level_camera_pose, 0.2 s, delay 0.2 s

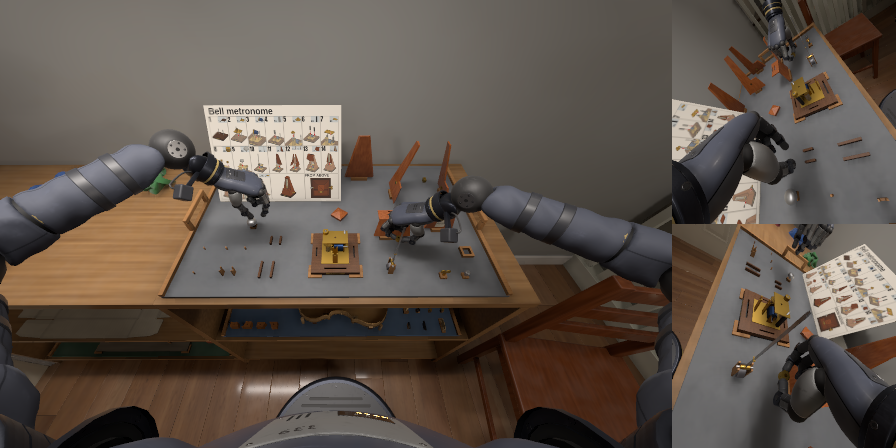R 167 511 371, 0 100 0, -90 1 43, 4, tips 17 33 106, 18 59 108, 7 45 63, -10 41 56, -22 42 51. L -205 444 406, 0 100 0, -97 0 -26, 7, tips 15 -31 124, 15 -63 125, 6 -44 74, -10 -40 66, -21 -39 60. Base. Head 0 50. Camera 1411, 0 77 64, 100 0 0
R542628343500600500410501543004t500500500i500500500m500500500r500500500l500500500 L449611352500600500403500474007t500500500i500500500m500500500r500500500l500500500 B500500500 E500500

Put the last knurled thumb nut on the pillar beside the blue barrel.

R523621346500600500411500546000t501506498i501493497m500500501r500501499l501500500 Li500499500l500499499 E501500
